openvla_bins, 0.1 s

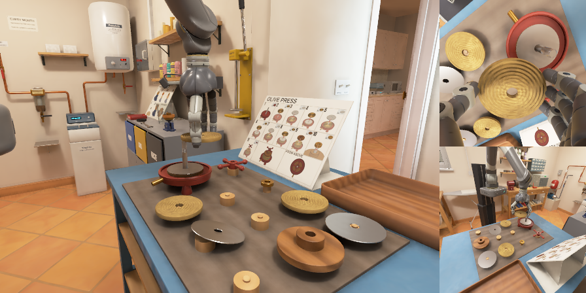R -54 -36 711, 1 97 26, 7 -26 96, 106, tips 0 -66 176, 30 56 178, 0 63 178, -30 58 178. Base. Camera 324, -1 -97 -24

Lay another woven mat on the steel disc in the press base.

116 124 142 128 128 128 153 128 128 128 128 128 128 128 128 128 128 128 128 128 128 128
